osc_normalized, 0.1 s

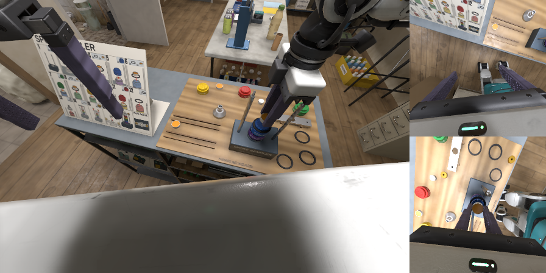R 362 -210 173, 0 0 -100, -98 19 0, 34. L 301 197 307, 0 0 -100, 7 -100 0, 128. Base. Head -6 60. Camera 136 -7 486, 49 -5 -87, -10 -99 0

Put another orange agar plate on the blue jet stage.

[-0.004, 0.001, -0.038, 0.000, 0.000, 0.000, 0.55, 0.000, 0.000, 0.000, 0.000, 0.000, 0.000, -1.00, 0.000, 0.000, 0.000, 0.000, 0.000]
